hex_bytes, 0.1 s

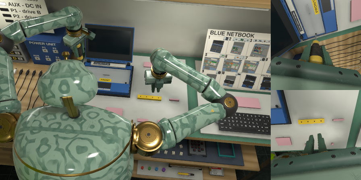R 120 869 654, 0 100 5, 100 0 9, 13. L -243 819 831, 0 100 1, -58 0 -82, 29. Base. Camera 1842, 3 80 60, 100 -3 0

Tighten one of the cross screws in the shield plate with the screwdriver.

800800800800800800E248178067F87FA7F1594FF3800800800
